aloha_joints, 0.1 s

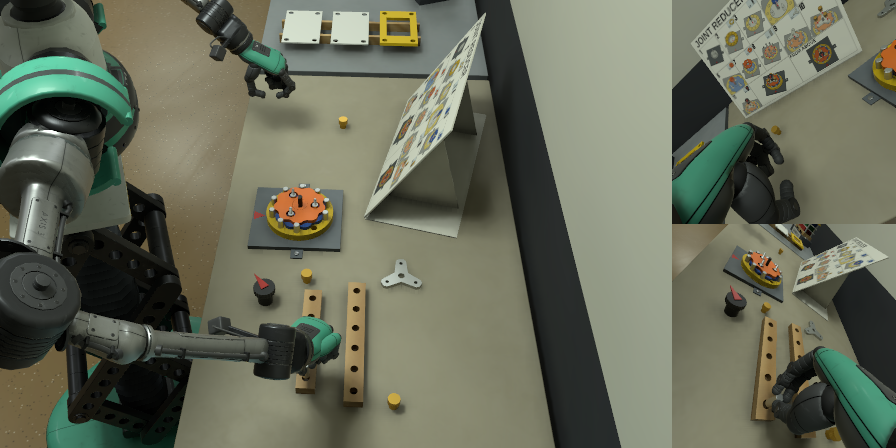R joints 72 106 -108 112 129 -31 -78, 286 -409 60, 1 2 -100, 66 75 2, 3, tips 15 38 124, 24 56 125, 6 54 125, -10 40 60, -21 40 54. L joints 86 84 -113 127 44 -37 45, 396 258 100, 1 0 -100, -94 34 -1, 11, tips 17 -28 106, 17 -66 108, 6 -44 74, -10 -40 66, -21 -39 59. Torso joints 361. Base. Camera 141 -1041 1051, 21 67 -72, 95 -30 0
[1.503, 1.458, -1.978, 2.211, 0.761, -0.641, 0.788, 0.12, 0.017, -0.028, 0.106, 0.017, -0.066, 0.108, 0.006, -0.044, 0.074, -0.010, -0.040, 0.066, -0.021, -0.039, 0.059, 1.248, 1.849, -1.893, 1.955, 2.253, -0.550, -1.360, 0.03, 0.015, 0.038, 0.124, 0.024, 0.056, 0.125, 0.006, 0.054, 0.125, -0.010, 0.040, 0.060, -0.021, 0.040, 0.054, 0.361, 0.000, 0.000, 0.000]

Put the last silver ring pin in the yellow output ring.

[1.503, 1.457, -1.978, 2.210, 0.763, -0.641, 0.787, 0.12, 0.018, -0.028, 0.106, 0.018, -0.066, 0.107, 0.006, -0.044, 0.074, -0.010, -0.040, 0.066, -0.021, -0.039, 0.059, 1.221, 1.842, -1.844, 2.004, 2.183, -0.533, -1.256, 0.00, 0.016, 0.047, 0.120, 0.022, 0.050, 0.123, 0.006, 0.050, 0.123, -0.010, 0.041, 0.057, -0.021, 0.041, 0.052, 0.361, 0.000, 0.000, 0.000]
